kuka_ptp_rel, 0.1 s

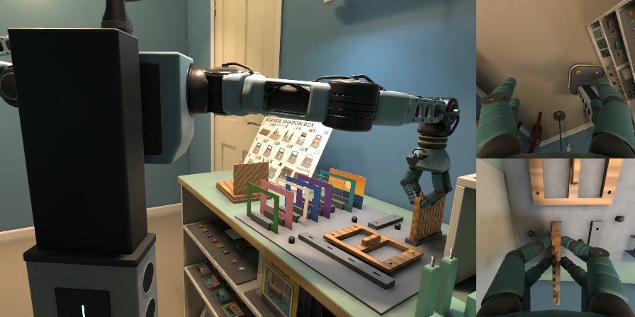R joints 99 122 -99 71 86 -87 -87, 125 -736 945, 0 0 -100, 81 59 0, 10, tips 19 -13 132, 19 14 131, -19 14 132, -19 -13 131. L joints -2 103 21 106 108 -103 111, 384 420 1133, 0 0 -100, 0 -100 0, 112, tips 19 66 131, 19 -66 131, -19 -66 131, -19 66 131. Torso joints 716. Base. Camera -639 -319 1203, 97 7 -21, 7 -100 2

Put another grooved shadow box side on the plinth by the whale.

R: GRIP(0.0)
R: SET_thumb({thumb_x 0.0, thumb_y 4.4, thumb_z -1.3})
R: SET_index({index_x 0.0, index_y -7.1, index_z -2.6})
R: SET_middle({middle_x 0.0, middle_y -5.7, middle_z -2.6})
R: SET_ring({ring_x 0.0, ring_y 6.5, ring_z -3.3})
